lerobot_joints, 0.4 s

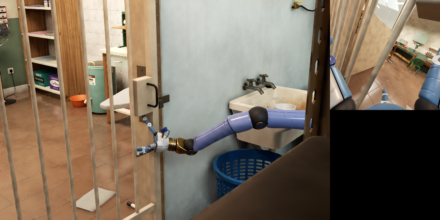R joints -52 76 -28 54 5 -49 117, 701 568 892, 68 71 19, 73 -68 -5, 142, tips 0 -109 127, 101 60 122, -96 55 129. Torso joints 393. Camera -499 1661 1549, 65 -70 -31, -74 -68 -2
{"j1.pos": -52.0, "j2.pos": 76.4, "j3.pos": -28.3, "j4.pos": 54.4, "j5.pos": 4.8, "j6.pos": -49.4, "j7.pos": 117.0, "grip.pos": 100, "thumb_x.pos": 0.0, "thumb_y.pos": -108.6, "thumb_z.pos": 127.1, "index_x.pos": 101.1, "index_y.pos": 60.3, "index_z.pos": 121.7, "middle_x.pos": -95.6, "middle_y.pos": 55.2, "middle_z.pos": 128.7, "t1.pos": 393.0}

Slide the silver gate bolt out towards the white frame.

{"j1.pos": -59.0, "j2.pos": 61.7, "j3.pos": -31.6, "j4.pos": 84.3, "j5.pos": -14.5, "j6.pos": -59.6, "j7.pos": 125.6, "grip.pos": 100, "thumb_x.pos": 0.0, "thumb_y.pos": -108.9, "thumb_z.pos": 126.9, "index_x.pos": 96.1, "index_y.pos": 55.3, "index_z.pos": 128.7, "middle_x.pos": -95.7, "middle_y.pos": 55.3, "middle_z.pos": 128.6, "t1.pos": 393.0}
